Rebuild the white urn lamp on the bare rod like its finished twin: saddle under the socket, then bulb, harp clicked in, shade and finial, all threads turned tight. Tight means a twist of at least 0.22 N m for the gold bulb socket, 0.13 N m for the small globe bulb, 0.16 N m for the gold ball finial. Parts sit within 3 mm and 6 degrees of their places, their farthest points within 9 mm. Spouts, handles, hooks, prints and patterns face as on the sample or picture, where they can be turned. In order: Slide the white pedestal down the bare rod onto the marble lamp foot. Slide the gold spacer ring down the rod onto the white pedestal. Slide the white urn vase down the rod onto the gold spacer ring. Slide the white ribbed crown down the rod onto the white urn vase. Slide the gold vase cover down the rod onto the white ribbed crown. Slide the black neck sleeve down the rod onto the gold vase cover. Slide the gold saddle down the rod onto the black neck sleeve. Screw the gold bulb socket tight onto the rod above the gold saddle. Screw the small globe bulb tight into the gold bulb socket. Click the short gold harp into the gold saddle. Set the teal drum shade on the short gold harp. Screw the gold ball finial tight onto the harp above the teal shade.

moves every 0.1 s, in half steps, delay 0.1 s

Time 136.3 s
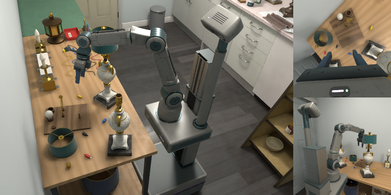C542 R415722524482598488510514598069e509658525

R385570492511486496500
R389576490510488497500
R394584487510490497500
R400590486507492498500
R409600483506492499500
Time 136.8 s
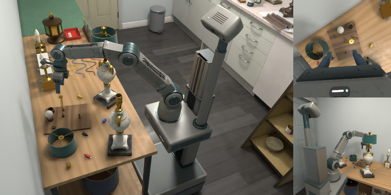C542 R389738523487599495500505600069e485675522

R418608485506494499500
R435610486504496498500
R451608488501496498500
R472586494
R488560496502498501500
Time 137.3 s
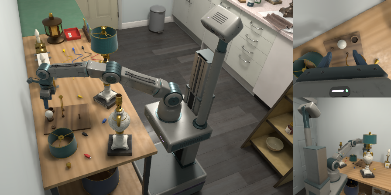C542 R370766520489599499494501600069e464703521

R497532498
R498514499
hold
hold
R500518500
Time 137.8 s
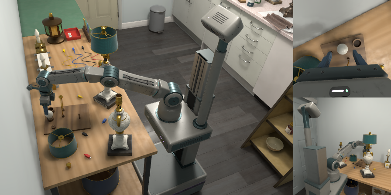C542 R368774520489599499493500600069e462708521

R499538502
R497550500
R497548500
R500538500
R500526500
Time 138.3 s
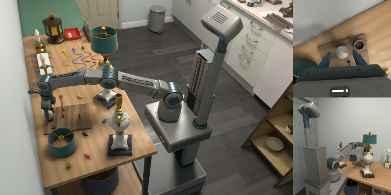C542 R368783520489599499493500600069e461711521

R498512499
hold
R500500500
R500498500499502502471
hold
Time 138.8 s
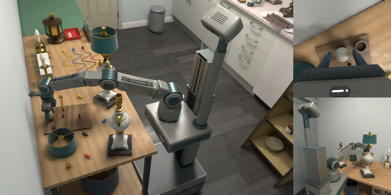C542 R368787520489599499493500600069e461712520

R500500500500500500500
hold
hold
hold
R500484500
R500466500500498500500
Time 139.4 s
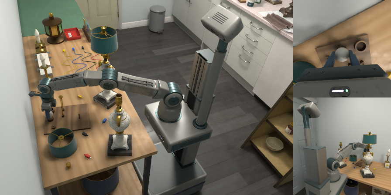C542 R368787520488599499494500600042e461712520

R502448497500494500500
R510438493500486500500
R524420485500470500500
R543404477500454500500
R559396469500440500500
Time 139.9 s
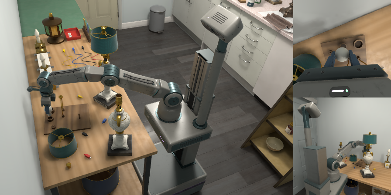C542 R370773518489599498482500598042e464704521

R567398466500432500500
R574402463500424500500
R578408464501418498500
R581412464501416498500
R581418464498414499500
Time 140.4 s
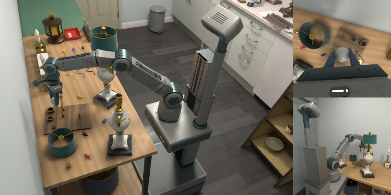C542 R387747509492599491427500569042e480681522

R581424464498414499500
R581428466500414500500
R581430466501414498500
R583432468501414498500
R582434469500414500500
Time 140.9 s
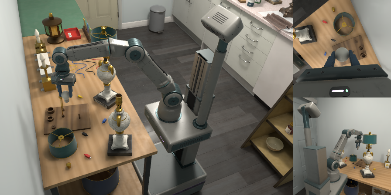C542 R411725499502599488401500490042e497665525

R584434469498414499500
R588434471500414497500
R589436470501414498500
R593436468500414500500
R596434467500414500500
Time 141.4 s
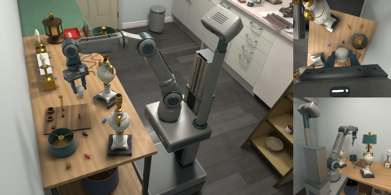C542 R431710491510599492431501428042e508659525

R600434468498416499500
R604436466498420499500
R607440466500426500500
R606446468500432500500
R596460470501446498500
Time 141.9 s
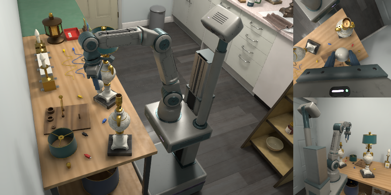C542 R458693483512599500498500400042e525652525

R582474475501460498500
R560490481500472497500
R541500486498482499500
R523506490500492500500
R512506494500496500500
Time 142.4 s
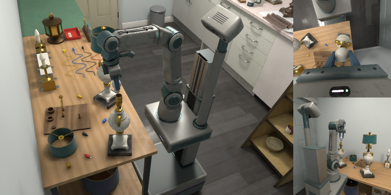C542 R477687476512599504533500405042e538650525

R504502498
R502500501
hold
hold
R500508500
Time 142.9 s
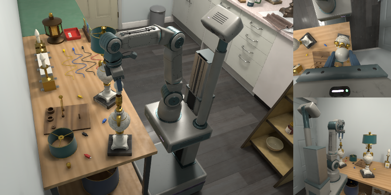C542 R479688476512599505534500406042e539650525

R500514500502500501500
R500516500
R498514499
R499512502
R499512502
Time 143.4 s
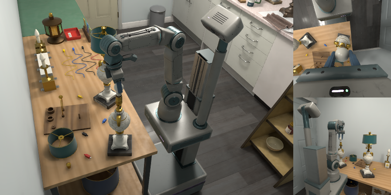C542 R479691475512599505534501406042e540650525

R500514500
R500518500
R500516500
R500512500500506500500
R500508500500534500500
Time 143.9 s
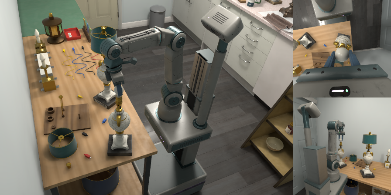C542 R478695476512599505534501406043e541650525

R501506498500564500500
R501506498500580500500
R501506498500584500500
R501506498500586500500
R501506498500586500500
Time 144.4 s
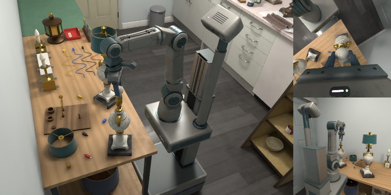C542 R478695476512599499482501402042e543649526

R501506498500584500500
R501506498500584500500
R501506498500586500500
R500506497500586500500
R500506497500586500500
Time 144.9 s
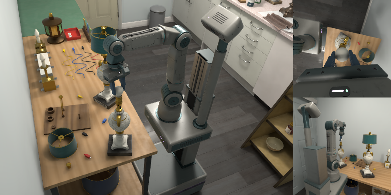C542 R478695475507599491415501448042e549649527

R500506497500584500500
R500506497500584500500
R500506497500586500500
R498506499500586500500
R498506499500584500500
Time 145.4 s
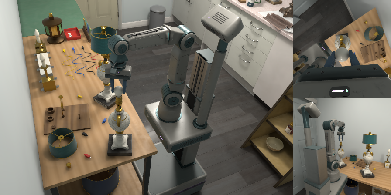C542 R478696475499599489402501521042e554649528

R498506499500584500500
R498506499500586500500
R498506499500586500500
R498506499500586500500
R498506499498584499500
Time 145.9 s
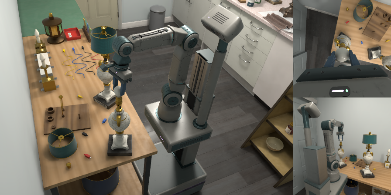C542 R478696475491599492438501578042e556649527

R498506499498584499500
R498506499500586500500
R498506499500586500500
R498506499498586499500
R498506499498584499500
